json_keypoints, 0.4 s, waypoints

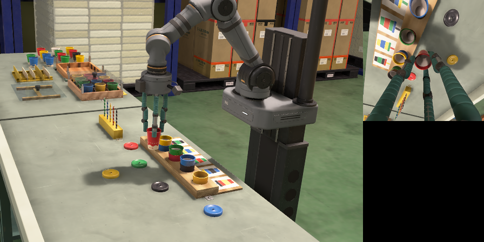R 511 82 137, 0 -1 -100, 35 94 0, 47. Base. Camera 1111 1427 706, -44 -83 -34, -89 44 6
{"arm": {"points": [510.1, 82.7, 257.4, 499.1, 50.7, 137.5, 522.3, 113.5, 137.3]}, "base": [0.0, 0.0, 0.000]}

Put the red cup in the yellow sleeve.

{"arm": {"points": [461.3, 217.1, 285.2, 450.3, 186.8, 165.2, 472.5, 246.9, 165.2]}, "base": [0.0, 0.2, 0.000]}
